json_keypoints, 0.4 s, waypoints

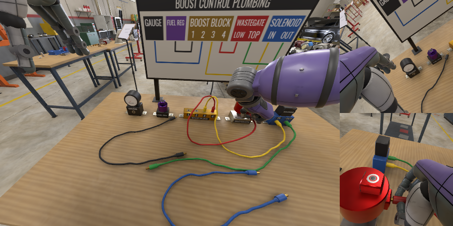R 583 -288 915, 36 -8 -93, -21 -98 0, 0, tips 9 37 104, 19 57 108, 7 45 63, -10 44 56. L 403 232 1181, 0 0 -100, -100 0 0, 96, tips 15 12 123, 21 -106 124, 4 -106 125, -13 -107 122. Base. Camera 194 8 1229, 78 8 -63, 10 -100 0
{"right": {"points": [539.6, -279.0, 1026.4, 585.0, -278.7, 914.8, 580.8, -298.2, 914.8], "thumb": [9.3, 36.7, 104.4], "index": [18.6, 56.7, 108.1], "middle": [6.6, 44.9, 62.5], "ring": [-10.0, 43.5, 55.8]}, "left": {"points": [402.3, 231.8, 1300.9, 344.6, 231.9, 1180.7, 460.6, 231.9, 1181.0], "thumb": [15.0, 12.0, 123.1], "index": [21.1, -105.7, 124.2], "middle": [4.0, -106.2, 125.3], "ring": [-12.5, -106.9, 121.5]}, "base": [0.0, 0.0, 0.000]}

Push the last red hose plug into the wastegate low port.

{"right": {"points": [549.4, -276.2, 1027.2, 595.4, -275.3, 915.9, 591.3, -294.9, 915.9], "thumb": [20.0, 57.3, 91.7], "index": [23.6, 34.6, 91.1], "middle": [6.6, 44.7, 61.9]}, "left": {"points": [404.7, 232.6, 1299.9, 346.7, 232.5, 1179.9, 462.7, 232.6, 1179.9]}, "base": [0.2, 0.1, 0.001]}
